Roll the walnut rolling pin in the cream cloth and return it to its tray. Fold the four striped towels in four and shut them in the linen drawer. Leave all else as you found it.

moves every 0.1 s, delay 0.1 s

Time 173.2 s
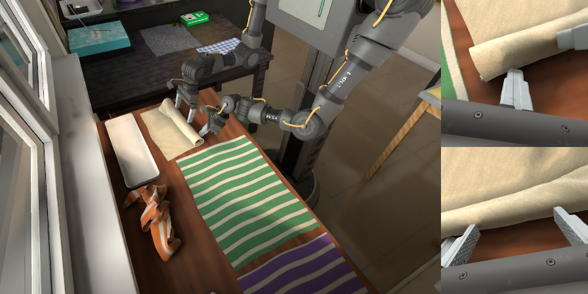C549 R457686460471594481445500584110e531645519 L477694437439579499499500600000e573636392

R501508501 L503500502
R498505499
R495502496 L498500499
R492499494 L496500497
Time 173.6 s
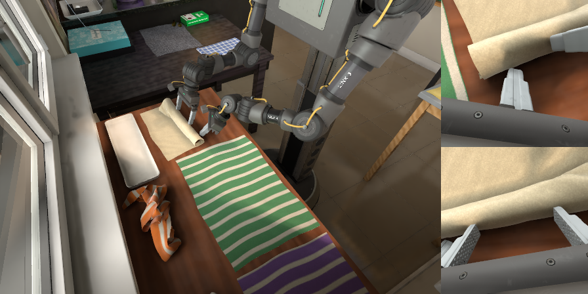C549 R457689460471594481445500584110e531645521 L478694437439579501500499600000e573636392

R491498494 L494500497
R491499494 L495500497
R491499494 L495500497
R491498494 L495500496
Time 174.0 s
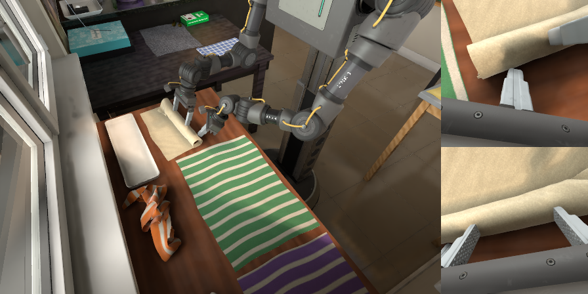C549 R454688458471594481445500584110e528644518 L476694436439579501500499600000e572635392

R491498494 L495500496
R490498494 L495500496
R490498494 L495500497
R491499494 L495500498
